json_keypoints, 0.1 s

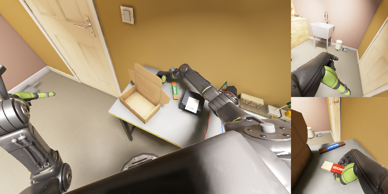R 570 -259 14, -13 58 -81, 97 23 0, 16, tips 16 24 124, 15 67 125, 6 44 74, -10 40 66, -22 39 60. L 449 293 279, 71 -18 -68, -25 -97 -1, 72, tips 15 12 123, 16 -105 124, 6 -44 74, -10 -40 66, -21 -39 60. Base. Head -18 55. Camera 91 -23 614, 54 -18 -82, -31 -95 0
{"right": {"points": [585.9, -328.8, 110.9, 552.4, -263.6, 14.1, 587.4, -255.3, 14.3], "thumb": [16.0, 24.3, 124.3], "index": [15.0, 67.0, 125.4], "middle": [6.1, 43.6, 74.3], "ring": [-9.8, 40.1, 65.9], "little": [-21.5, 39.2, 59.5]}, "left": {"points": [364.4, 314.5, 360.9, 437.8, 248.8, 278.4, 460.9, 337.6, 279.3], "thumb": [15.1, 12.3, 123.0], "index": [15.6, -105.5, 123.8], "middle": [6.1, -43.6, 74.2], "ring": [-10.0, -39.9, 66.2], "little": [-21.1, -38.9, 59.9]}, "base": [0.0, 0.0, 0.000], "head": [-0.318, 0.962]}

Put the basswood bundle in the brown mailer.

{"right": {"points": [585.1, -328.8, 108.4, 558.9, -262.1, 11.6, 578.6, -257.5, 11.6], "thumb": [16.0, 38.4, 121.3], "index": [17.0, 53.3, 121.4], "middle": [6.1, 43.6, 71.9], "ring": [-9.8, 40.1, 62.9], "little": [-20.5, 39.2, 56.5]}, "left": {"points": [364.5, 314.2, 360.8, 438.1, 248.7, 278.4, 461.0, 337.2, 279.3], "thumb": [15.0, 11.9, 123.1], "index": [15.5, -105.6, 124.0], "middle": [6.2, -43.4, 74.8], "ring": [-10.0, -39.8, 66.1], "little": [-21.4, -38.6, 60.1]}, "base": [-0.1, 0.0, 0.000]}
